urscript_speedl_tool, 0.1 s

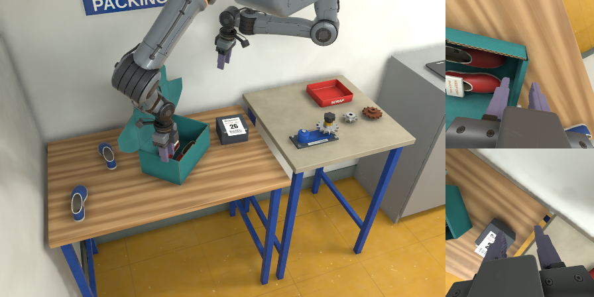R 6 800 1489, -12 99 9, 42 -3 90, 47. L -199 944 1062, 0 100 1, -38 1 -93, 34. Base. Camera 1083, 0 65 76, 100 0 0

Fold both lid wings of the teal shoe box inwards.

speedl(in_tool([0.153, -0.111, 0.022, 0.02, -0.12, -1.56]), a=5) # right
rq_move(128) # right
speedl(in_tool([-0.036, 0.132, -0.210, 0.23, 0.07, -1.43]), a=5) # left
rq_move(127) # left
set_base([0.000, 0.000, 0.00])
